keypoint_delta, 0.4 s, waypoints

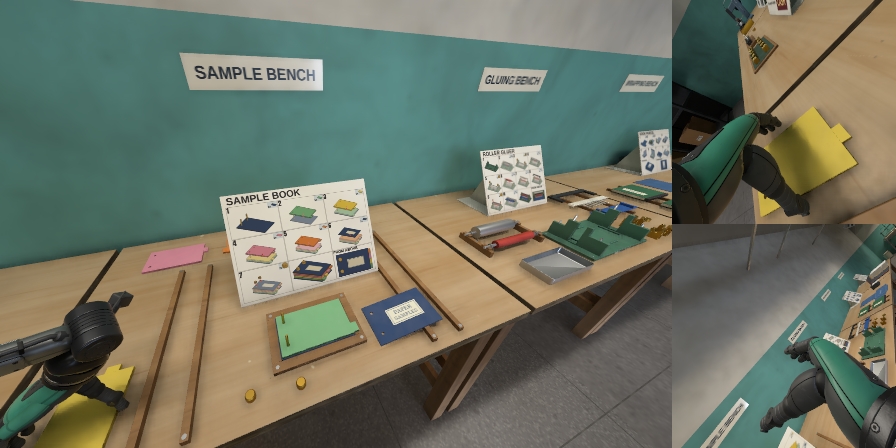R 302 -121 93, -52 -8 85, 84 -20 50, 96, tips 15 -12 123, 21 106 124, 4 106 125, -13 107 122, -28 104 102. L -446 498 154, 2 99 -12, 95 2 31, 96, tips 15 19 119, 21 -113 120, 4 -114 121, -13 -114 117, -29 -111 98. Base. Camera 1338, 1 53 85, 100 -1 0

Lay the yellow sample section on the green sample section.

R500500500 L500516500t500500500i500501500m500501500r500501500l500501500
